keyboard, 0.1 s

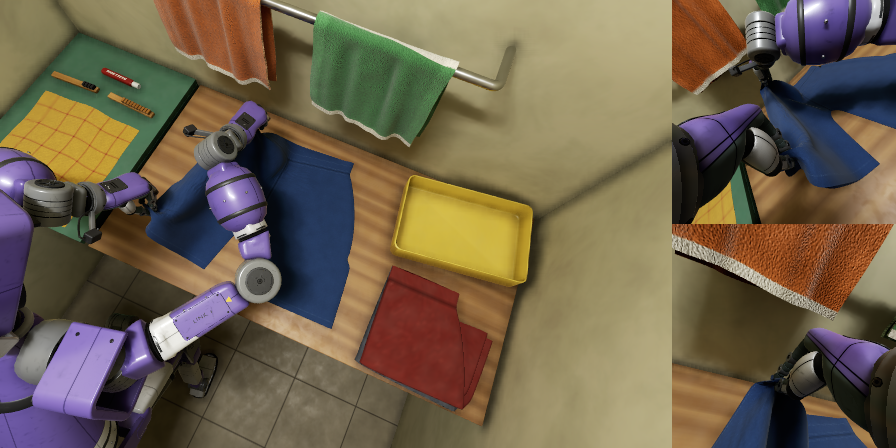R -179 826 574, -1 90 44, 56 -36 75, 0, tips 14 37 125, 22 51 126, 2 50 125, -13 47 121. L -393 802 313, 0 100 0, -63 -1 -78, 0, tips 16 -36 125, 22 -51 126, 7 -52 126, -12 -47 122. Base. Camera 987, 5 94 33, 100 -5 0

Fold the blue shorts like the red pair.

L> x1 B -2 -3 0.2
